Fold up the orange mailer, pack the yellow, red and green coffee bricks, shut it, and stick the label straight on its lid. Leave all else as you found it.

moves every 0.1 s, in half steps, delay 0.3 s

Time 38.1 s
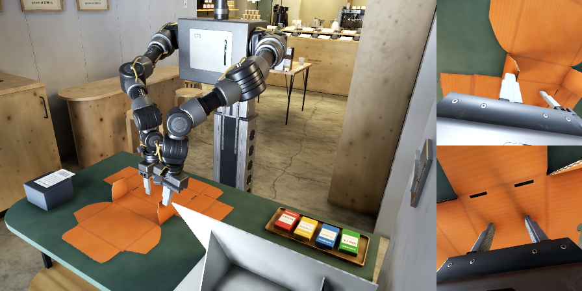C524 R444667509500600500554500584064e419570556 L464650464483598505417483553000e525552482

hold
hold
hold
hold
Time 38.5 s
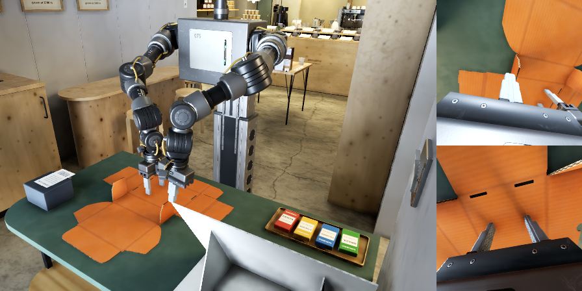C524 R444667509500600500554500584064e419570556 L468646461486599502416487553000e527548481

L497504495
L497506495
L497506495
hold
hold
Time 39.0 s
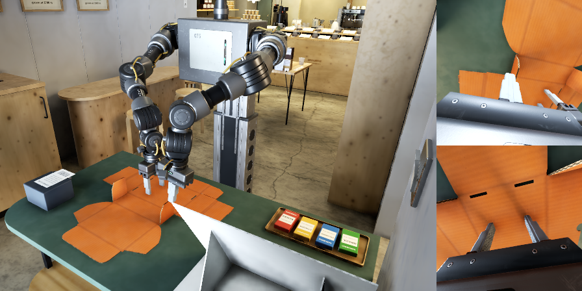C524 R444667509500600500554500584064e419570556 L468646461486599503416487553000e527548481

hold
L532500528501500496500
L566498559501500494500
L584494571501500494500
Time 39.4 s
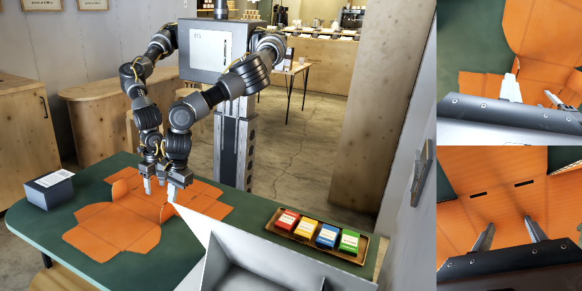C524 R444667509500600500554500584064e419570556 L468647461486599503416487553000e526548481

L586496569503500495500
L581508568503502495500
L579522568501500494500e561502494
L577536565501500494500e552514498
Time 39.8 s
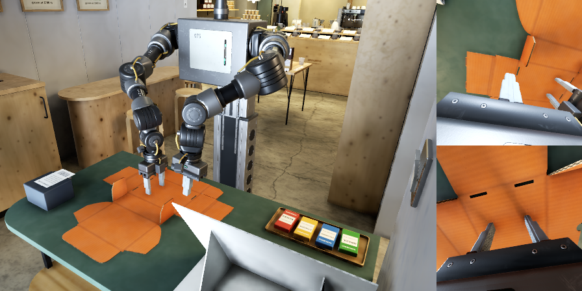C524 R444667509500600500554500584064e419570556 L481646472490599503416490553000e538547478

L576546563501500494500
L572552560
L567554557501500496500
L553560545499500496500
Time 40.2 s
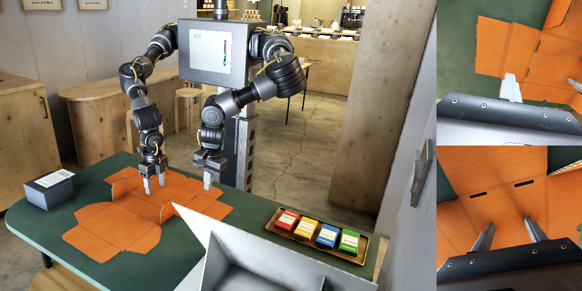C524 R444667509500600500554500584064e419570556 L498650487493600503416492553000e552548476

L532562528497500495500
L516550512497500495500
L503532503499500496500
L494516501
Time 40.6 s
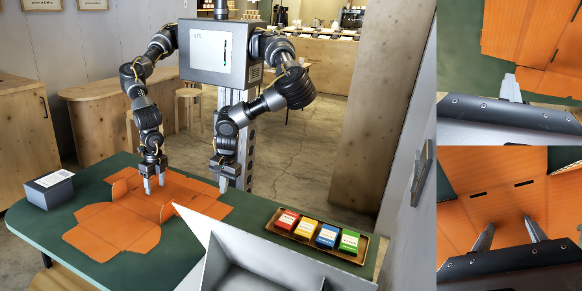C524 R444667509500600500554500584064e419570556 L510661497495600503416495553000e560556477

L489506504500500498500
L484504507
L482504508
hold
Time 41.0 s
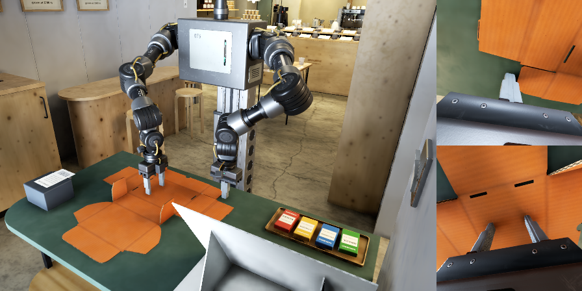C524 R444667509500600500554500584064e419570556 L512668499499600501415498553000e558561479

L491502502503500503500
L491488502509500512500
L489472504515500524500e566478497
L484462507519500531500
